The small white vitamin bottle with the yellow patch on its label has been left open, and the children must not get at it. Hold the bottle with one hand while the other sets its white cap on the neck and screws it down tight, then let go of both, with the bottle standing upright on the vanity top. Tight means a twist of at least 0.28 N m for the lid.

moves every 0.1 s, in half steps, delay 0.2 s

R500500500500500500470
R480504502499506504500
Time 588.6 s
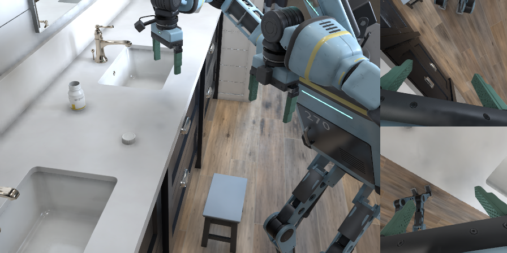C535 R484644541500600500443500582110e528601603 L551632460500600500558500419110e597594401

R448512505496514511500
R416518509495520517500
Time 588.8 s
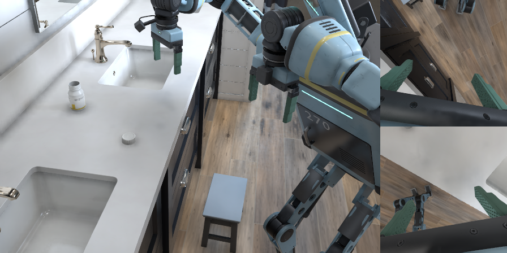C535 R484644541500600500443500582102e528601603 L551632460500600500558500419110e597594401

R396522511494526522500
R386524511493530524500
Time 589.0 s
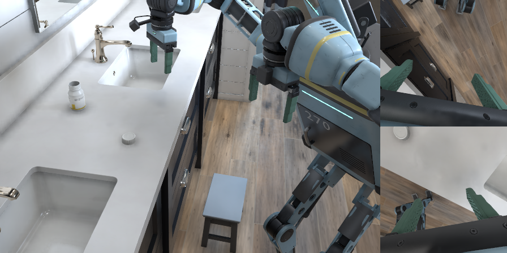C535 R477645542495600499449499586080e527601603 L551632460500600500558500419110e597594401

R382524512491530524500
R382524512491530524500
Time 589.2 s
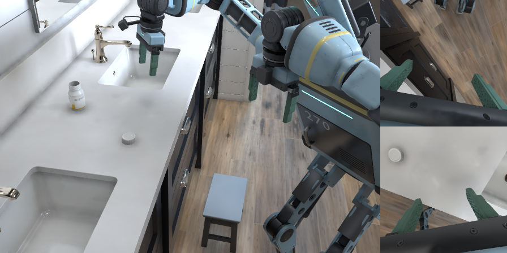C535 R465648543486599497458497591080e526601601 L551632460500600500558500419110e597594401

R382524514493530526500
R384522513493530526500
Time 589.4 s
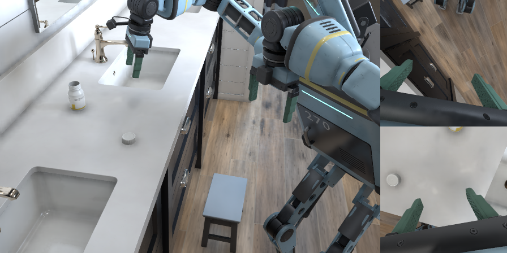C535 R452651545478597496469497595080e523601598 L551632460500600500558500419110e597594401

R384522512491530526500
R394520511493528524500
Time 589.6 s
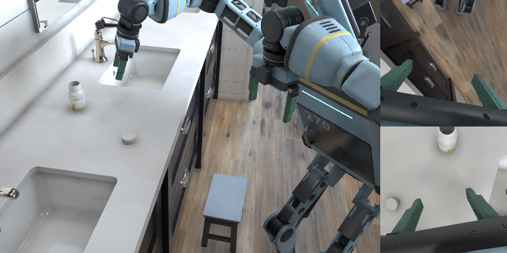C535 R440653546469595497480496598080e520601595 L551632460500600500558500419110e597594401

R410518510494522520500
R442510506495514513500
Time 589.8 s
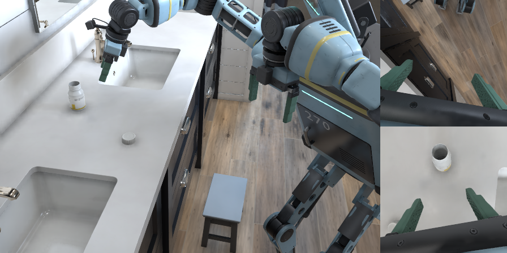C535 R428656548460592498491498600080e516602590 L551632460500600500558500419110e597594401

R476502501
R494498499
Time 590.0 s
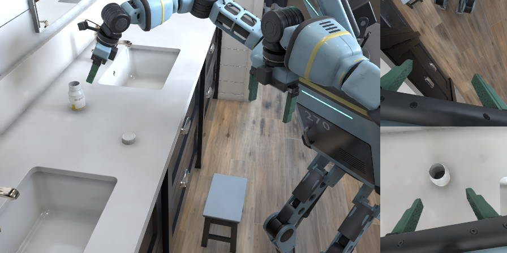C535 R419657549455589500498499600080e513603585 L551632460500600500558500419110e597594401

R500498500500500502500
hold
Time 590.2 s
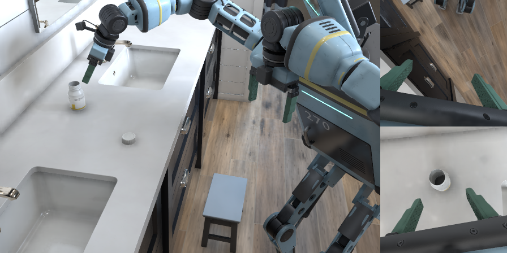C535 R418657549454589500500500600080e512604584 L551632460500600500558500419110e597594401

R500502500
R489510498
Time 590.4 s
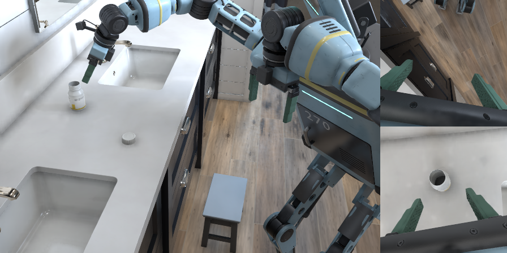C535 R418657549453588500500500600080e512603584 L551632460500600500558500419110e597594401

R474524493
R461546490
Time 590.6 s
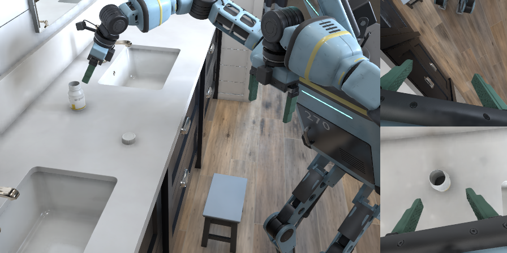C535 R417658549453588500500500600080e512603584 L551632460500600500558500419110e597594401

R453566491
R452574496
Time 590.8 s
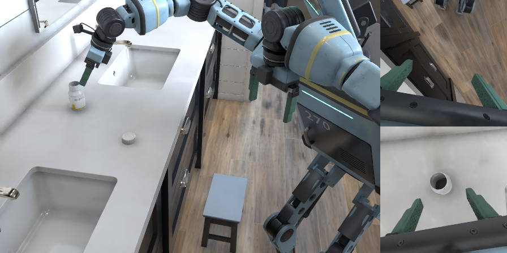C535 R415660549453588500500500600080e510605581 L551632460500600500558500419110e597594401

R457572499
R467560499
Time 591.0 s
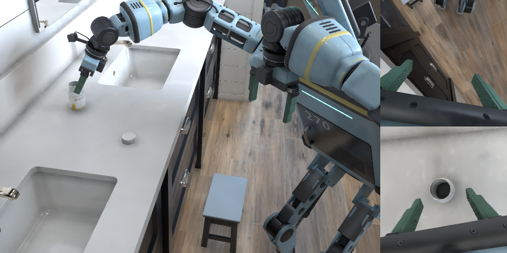C535 R409668548453588500500500600080e507608577 L551632460500600500558500419110e597594401

R476546501
R485526499
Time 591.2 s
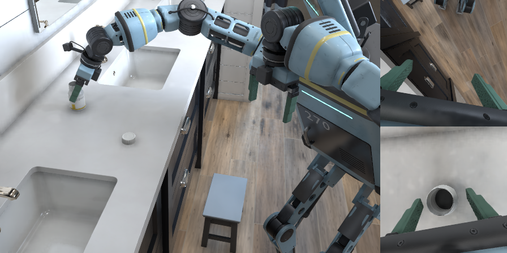C535 R405676548453588500500500600080e503614572 L551632460500600500558500419110e597594401

R494512499
hold
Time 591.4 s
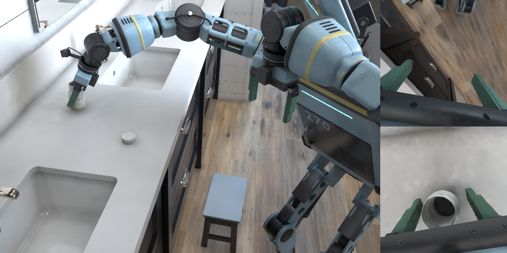C535 R403679548453588500500500600080e501618569 L551632460500600500558500419110e597594401

hold
R500498500500500500460
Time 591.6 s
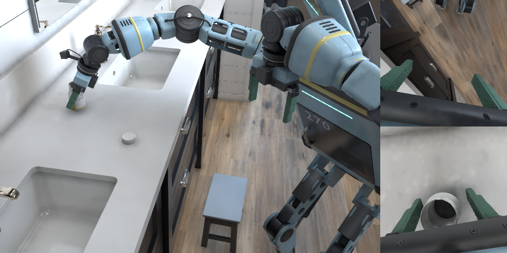C535 R402681547453588500500500600080e501619568 L551632460500600500558500419110e597594401

R500500502500500500460
R500500500500500500460
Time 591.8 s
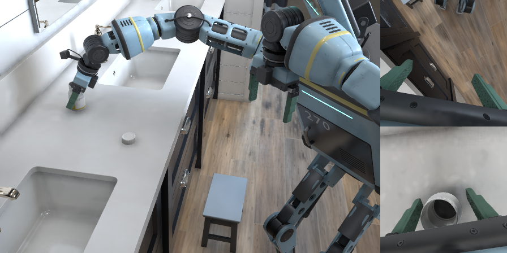C535 R402681547453588500500500600080e501619568 L551632460500600500558500419110e597594401

R500500500500502500460
R500500500500500500460
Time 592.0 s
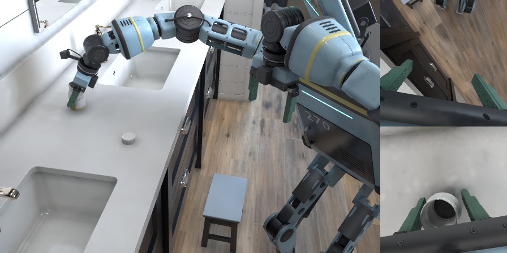C535 R402681548453588500500500600056e501619568 L551632460500600500558500419110e597594401

R502500500500500500490
R500500500500500500490
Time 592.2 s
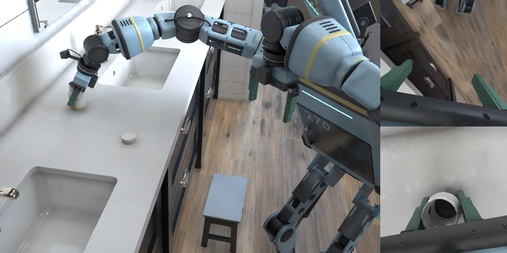C535 R402681547453588500500500600048e501619568 L551632460500600500558500419110e597594401

R500500500500500500490
hold
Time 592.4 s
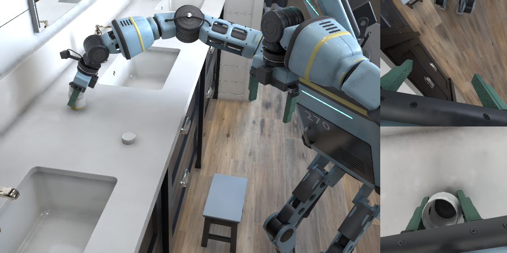C535 R402681547453588500500500600048e501619568 L551632460500600500558500419110e597594401

hold
hold
hold
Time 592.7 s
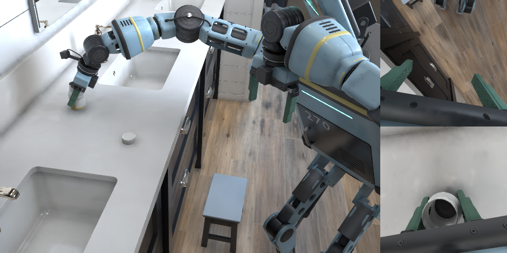C535 R402681547453588500500500600048e501619568 L551632460500600500558500419110e597594401

R513478491500496498500 L486510509513486502490
R526456478500490500500 L470520521529470502500
R547448460500486500500 L457526527540458504500
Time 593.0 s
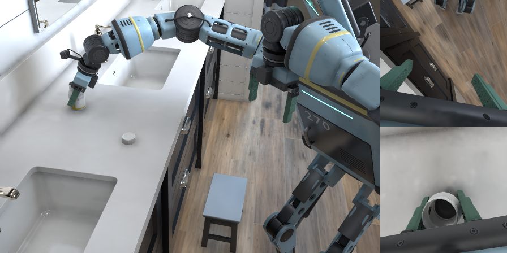C535 R402681547453588500500500600048e501619568 L551633460500600501559501419110e597594401

R566458446500482500500 L451528530544452503500
R577474439500482500500 L447530531546450505500
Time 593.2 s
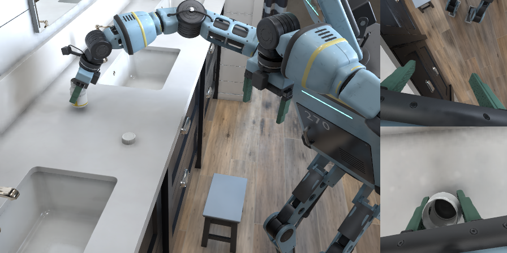C535 R406675544453588498495500600048e502615571 L547635463498599514569511429100e597597399

R583490436500482498500 L443528532548450504500e503546467
R584498432500482498500 L443528530548450504500
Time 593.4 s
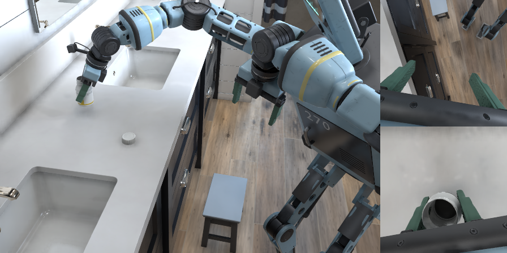C535 R411672539453588496490500600048e505610575 L543638465494597525578520441100e596602396

R584500432500482500500 L443526530548450504500
R584502434500482500500 L443526530548450506500
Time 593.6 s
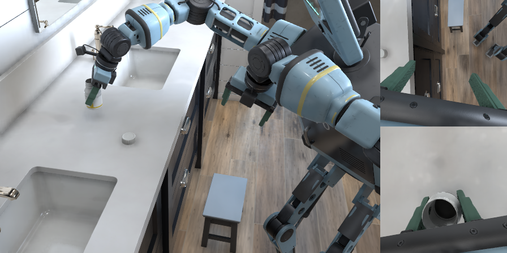C535 R420671533453588492484500599048e508606579 L536641469487591540587530461100e596607392

R584500434500482498500e514472497 L442524528548450506500
R582500434500482498500e512470489 L442524526548450504500
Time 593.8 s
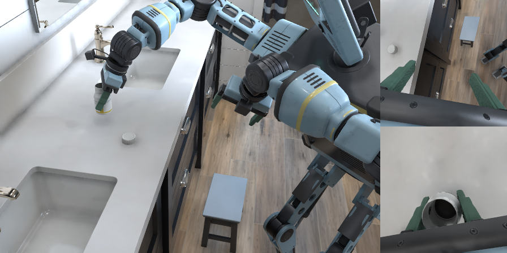C535 R431671523454588489475500597048e510604581 L528645473474580554592537490100e596612390

R581500436502484500500e508476488 L441524522546450505500
R570500445500486500500e506482489 L451522520540458504500
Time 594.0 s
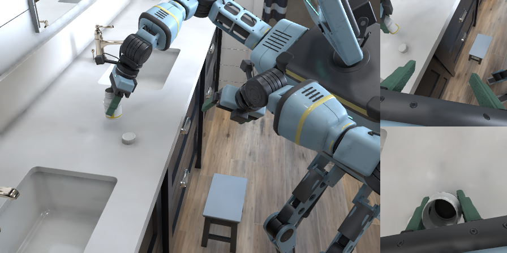C535 R440671516455588485469500595048e512601581 L522647476461569561591538514100e597616387

R558498453500488498500 L460518516531466504500
R551500459500488498500 L466516513529470502500e489520504
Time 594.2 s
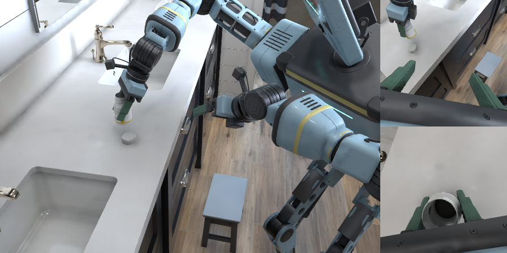C535 R447671511456588484465499594048e513598580 L517650477452561563587536532100e597619387

R549504459500490500500e500492492 L466514513529470504500e482556502
R551510459500490500500e498492482 L464516514529470504500e476598503
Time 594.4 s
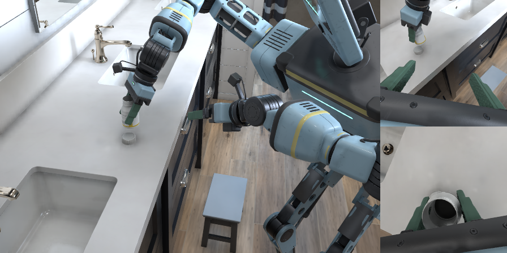C535 R455671505457588481460500591048e514596578 L512652479441551563580532550100e596619387

R549514461500488500500e500488478 L464514512529468502500
R546520464e497490474 L459514510533464503500
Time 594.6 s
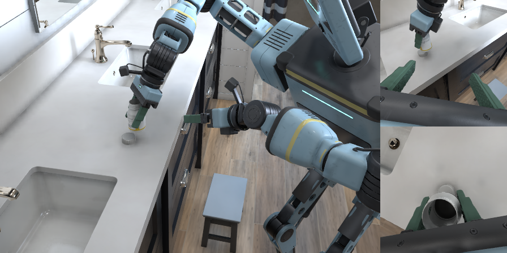C535 R460672500458588480456500590048e514595577 L508654481433543561574527562100e594624388

R543536469500496498500e485510477 L455520509540458504500
R534542475e480524482 L451534508540458504500
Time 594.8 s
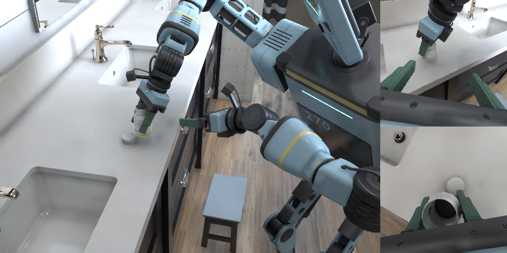C535 R464672497458588478453500588048e514593574 L505655482428538558568522570100e591636389

R519534484e485518487 L451550510529468504500e498644572
R511520492 L460562512517480503500e509626572
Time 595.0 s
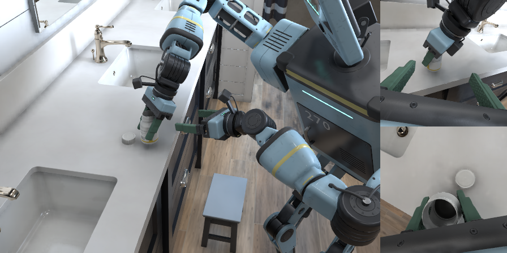C535 R470677493459588478452500588048e512594572 L499659483417527549553508584100e589652393

R505508497 L473558508507490503500e520610567
L484544503e521582553
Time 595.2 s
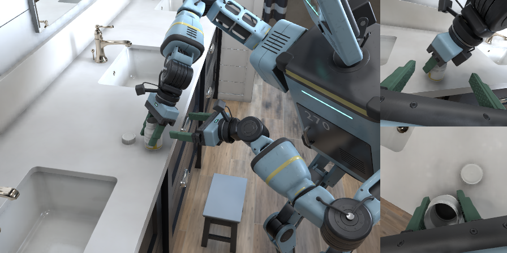C535 R471680491459588478452500587048e510596570 L494665485412522543544501590100e589668400

R500500500 L494522501e513540526
hold
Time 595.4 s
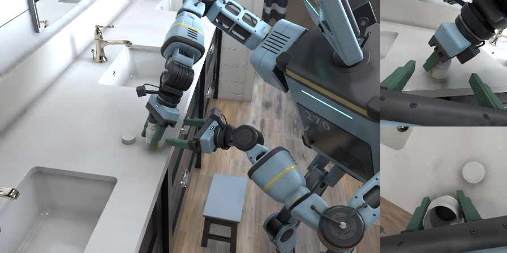C535 R472681491459588477452500588048e510596569 L492671485411521541542500591100e591680408

hold
R500500500500500500528
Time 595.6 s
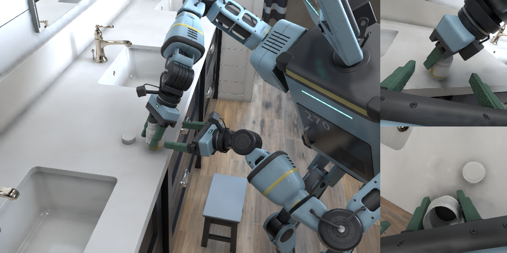C535 R472681491459588477452500588048e510596569 L492673486411521541542500591100e592685411

hold
hold
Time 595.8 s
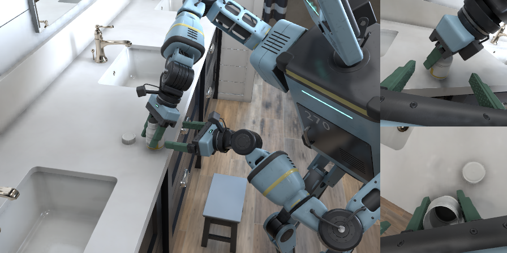C535 R472681491459588477452500588048e510596569 L492673486411521541542500591100e592685411

hold
hold
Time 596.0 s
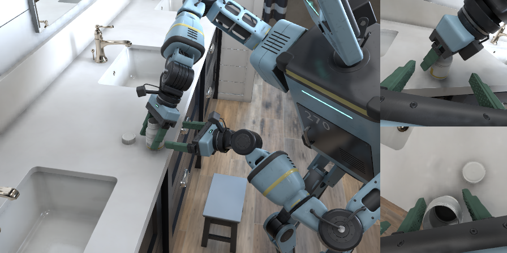C535 R472681491459588477452500588068e510596569 L492673486411521541542500591100e592685411

hold
R511474506
R523446514500498502500
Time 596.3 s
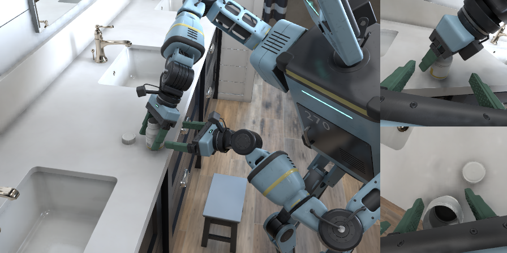C535 R472681491459588477452500588076e510596569 L492673486411521541542500591100e592685411

R529426521507484505500
R525422521516468507500
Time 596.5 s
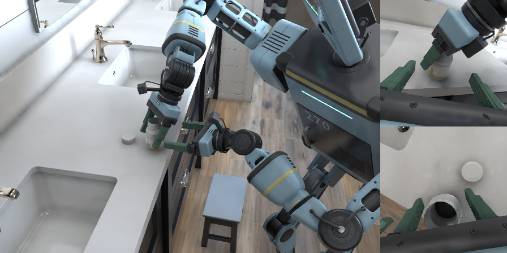C535 R473677492459588477451500587076e511596571 L492673485411521541542500591100e592685411

R506436517526450507500 L498500500
R484454511532438506500e497514517
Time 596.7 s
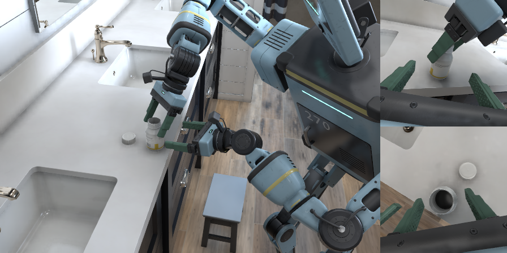C535 R476669494459588477445496583076e514593575 L492673486411521541542500591100e592685411

R465466509533432503500e483530508
R453474510535432499500e473540497
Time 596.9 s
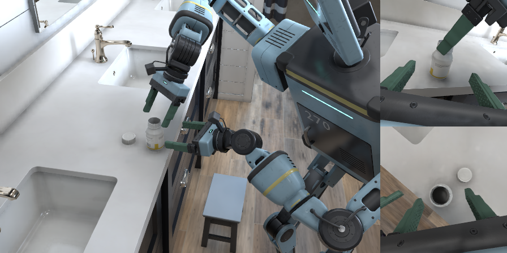C535 R476663496461590478429486569076e517591578 L492673486411521541542500591100e592685411

R447476509532432497500e469540486
R443480510530430498500e469536478
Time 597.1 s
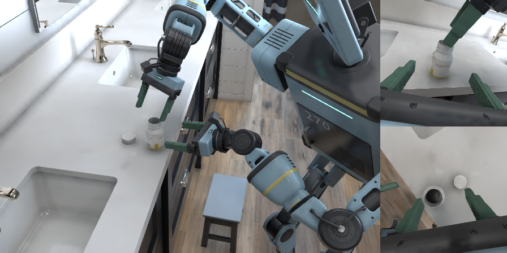C535 R472659497466592480415478547076e515594580 L492673486411521541542500591100e592685411

R443482510530426496500e472532471
R449490508527424494500e470534463
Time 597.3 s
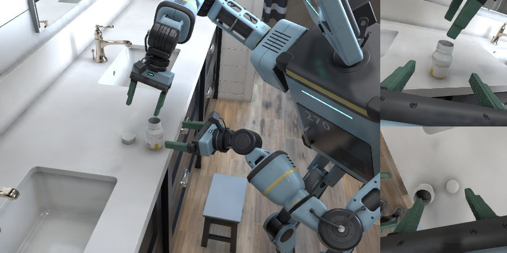C535 R466657498472595484405476522076e512599578 L492672486411521541542500591100e592684411

R458512506527418492500e474532462
R471536506527410490500
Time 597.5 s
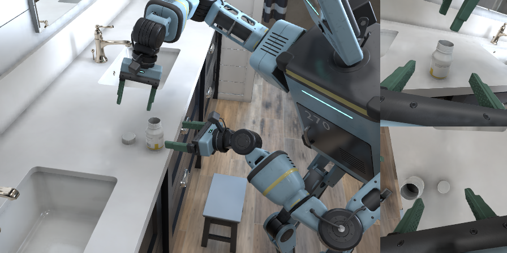C535 R460655499478597487403477492076e509602575 L492673486411521541542500591100e592684411

R486560503522404489500
R498574502518408488500
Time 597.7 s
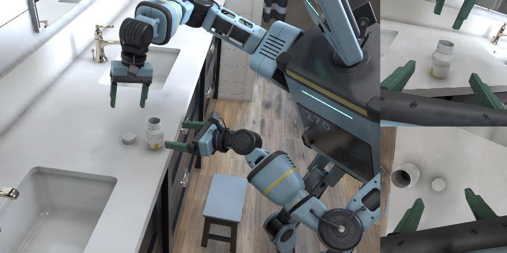C535 R456657500485599491410483461076e506606571 L492673486411521541542500591100e592685411

R503572504514422487500
R503554504510440490500
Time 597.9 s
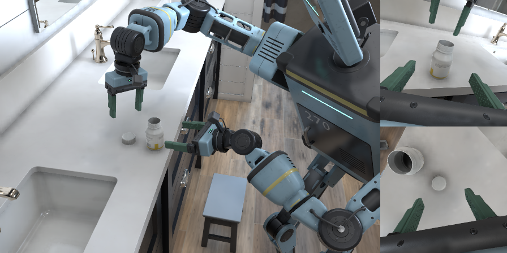C535 R455662500491599494423489437076e503609567 L492673486411521541542500591100e592685411

R502528502505468495500
hold
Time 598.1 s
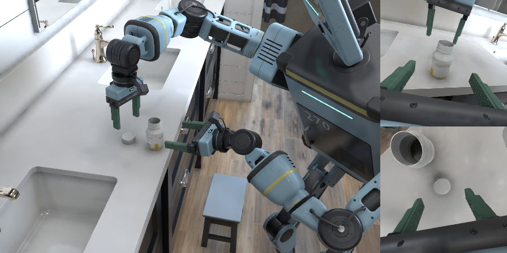C535 R455672501499600499449498414076e502612564 L492673486411521541542500591100e592685411

hold
R500518500500500500490 L485510505500500500480
